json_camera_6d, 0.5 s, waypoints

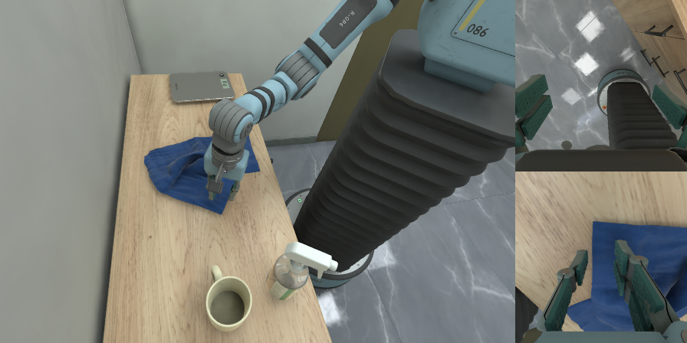R -85 50 617, -17 60 79, -96 -28 1, 34. L 397 291 312, -13 60 79, -89 -42 18, 120. Camera 1374, 13 -60 -79
{"right": {"position": [-0.085, 0.050, 0.617], "rotation": [-0.227, 0.753, -0.618, -0.960, -0.281, 0.009], "gripper": 0.034}, "left": {"position": [0.397, 0.291, 0.312], "rotation": [-0.442, 0.676, -0.590, -0.888, -0.423, 0.181], "gripper": 0.120}}

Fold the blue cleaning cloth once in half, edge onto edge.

{"right": {"position": [-0.088, 0.068, 0.640], "rotation": [-0.265, 0.741, -0.618, -0.954, -0.296, 0.054], "gripper": 0.031}, "left": {"position": [0.396, 0.290, 0.312], "rotation": [-0.442, 0.676, -0.589, -0.888, -0.423, 0.181], "gripper": 0.120}}
